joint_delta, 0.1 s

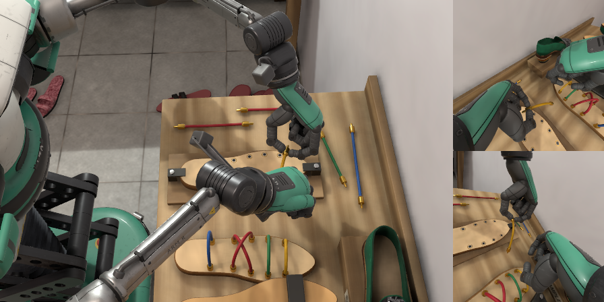R joints 145 44 -123 103 102 -48 22, 576 -116 993, 3 -4 -100, 84 54 0, 7, tips 18 31 106, 18 63 108, 6 43 74, -10 40 66, -21 39 60. L joints 106 31 -80 83 95 -67 44, 592 -7 987, -31 -38 -87, -93 32 19, 1, tips 18 -34 106, 19 -56 108, 7 -44 64, -10 -43 57, -22 -41 52. Torso joints 169. Base. Camera 511 -521 1813, -3 54 -84, 100 0 -3

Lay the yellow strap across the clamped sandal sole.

R500437507521369469707501t500500500i500500500m500500500r500500501l500500500 L507554497556500489618499t500497498i500503498m500500500r500500500l501501501 T501 B500500500
